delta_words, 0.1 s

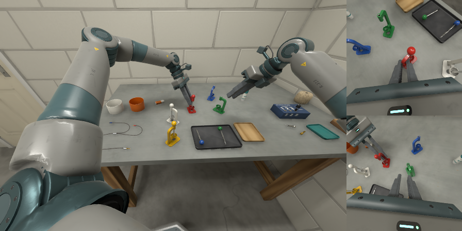R 300 290 524, -34 84 42, 94 26 23, 22. L 107 387 614, 45 86 -23, -45 0 -89, 14. Camera 1285, 0 63 78, 100 0 0

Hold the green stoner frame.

R right 16 down 7 away 4 tipaway 6 ccw 9 tipright 4 L right 0 close 14
